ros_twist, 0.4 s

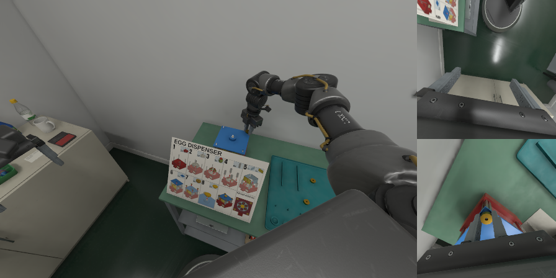R 610 -466 165, 0 0 -100, -99 -14 0, 23. L 430 280 439, 0 0 -100, -71 71 0, 110. Base. Camera 125 -31 755, 63 -26 -73, -38 -93 0

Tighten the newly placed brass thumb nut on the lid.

right_twist: {linear: {x: 0.000, y: 0.000, z: 0.000}, angular: {x: 0.00, y: 0.00, z: -2.08}}
right_gripper: {position: 0.017}
left_twist: {linear: {x: 0.000, y: 0.000, z: 0.000}, angular: {x: 0.00, y: 0.00, z: 0.00}}
left_gripper: {position: 0.110}
cmd_vel: {linear: {x: 0.000, y: 0.000}, angular: {z: 0.000}}
